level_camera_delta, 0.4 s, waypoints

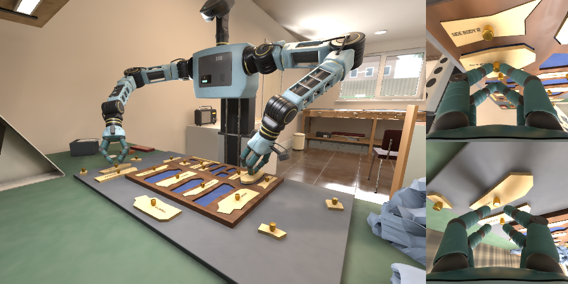R -388 219 734, 17 88 -44, 93 1 36, 20, tips 18 -18 131, 19 18 131, -19 18 131, -19 -18 131. L 123 216 625, -30 88 35, -75 0 -66, 7, tips 19 11 130, 19 -13 130, -19 -6 128, -19 5 128. Base. Camera 281, 0 20 98, 100 0 0

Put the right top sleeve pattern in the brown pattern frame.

R499515501500500500500i500499500m500500500 L499510500499500499493t500491496i500514493m500509496r500491496 B500500500
